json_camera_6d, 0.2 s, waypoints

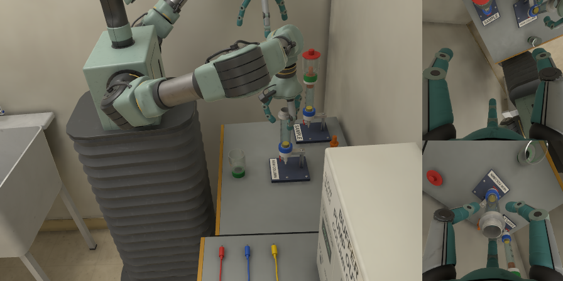R 217 -62 1112, 12 79 60, -20 -57 80, 54, tips 0 -35 147, 31 17 147, -30 18 147. L 163 -362 1175, 12 79 60, 3 60 -80, 142, tips 0 82 147, 71 -41 147, -71 -41 147. Base. Camera 844, -12 -79 -60
{"right": {"position": [0.217, -0.062, 1.112], "rotation": [-0.972, 0.217, -0.094, -0.204, -0.568, 0.797], "gripper": 0.054, "thumb": [0.000, -0.035, 0.147], "index": [0.031, 0.017, 0.147], "middle": [-0.030, 0.018, 0.147]}, "left": {"position": [0.163, -0.362, 1.175], "rotation": [0.993, -0.110, -0.051, 0.025, 0.599, -0.800], "gripper": 0.142, "thumb": [0.000, 0.082, 0.147], "index": [0.071, -0.041, 0.147], "middle": [-0.071, -0.041, 0.147]}, "base": [0.000, 0.000, 0.000]}

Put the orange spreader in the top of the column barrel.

{"right": {"position": [0.215, -0.082, 1.097], "rotation": [-0.972, 0.218, -0.093, -0.204, -0.569, 0.797], "gripper": 0.054, "thumb": [0.000, -0.035, 0.147], "index": [0.030, 0.018, 0.147], "middle": [-0.031, 0.018, 0.147]}, "left": {"position": [0.163, -0.362, 1.175], "rotation": [0.993, -0.110, -0.051, 0.025, 0.600, -0.800], "gripper": 0.142, "thumb": [0.000, 0.082, 0.147], "index": [0.071, -0.041, 0.147], "middle": [-0.071, -0.041, 0.147]}, "base": [0.000, 0.000, 0.000]}
